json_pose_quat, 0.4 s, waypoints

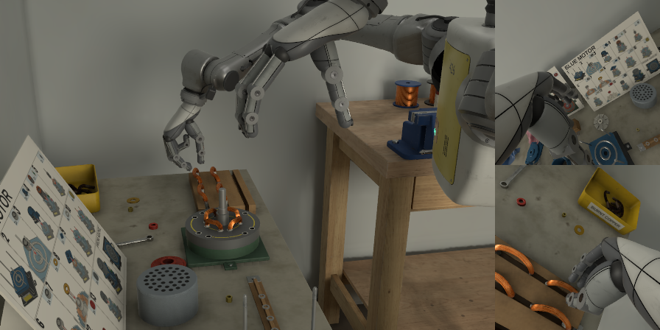R 663 -275 76, -34 -13 -93, 87 32 -36, 17, tips 16 34 135, 26 66 136, 7 67 136, -11 44 71. L 367 350 375, 0 0 -100, -92 -39 0, 104, tips 9 10 133, 25 -112 135, 6 -113 135, -11 -113 131. Base. Camera 321 1020 566, 15 -92 -35, -99 -16 0
{"right": {"position": [0.663, -0.275, 0.076], "rotation": [0.104, -0.561, -0.807, 0.151], "gripper": 0.017, "thumb": [0.016, 0.034, 0.135], "index": [0.026, 0.066, 0.136], "middle": [0.007, 0.067, 0.136], "ring": [-0.011, 0.044, 0.071]}, "left": {"position": [0.367, 0.350, 0.375], "rotation": [0.000, 0.833, -0.553, 0.000], "gripper": 0.104, "thumb": [0.009, 0.010, 0.133], "index": [0.025, -0.112, 0.135], "middle": [0.006, -0.113, 0.135], "ring": [-0.011, -0.113, 0.131]}, "base": [0.000, 0.000, 0.000]}

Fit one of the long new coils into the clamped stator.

{"right": {"position": [0.665, -0.274, 0.054], "rotation": [0.103, -0.560, -0.808, 0.151], "thumb": [0.016, 0.036, 0.135], "index": [0.026, 0.065, 0.136], "middle": [0.007, 0.066, 0.136]}, "left": {"position": [0.368, 0.350, 0.375]}}
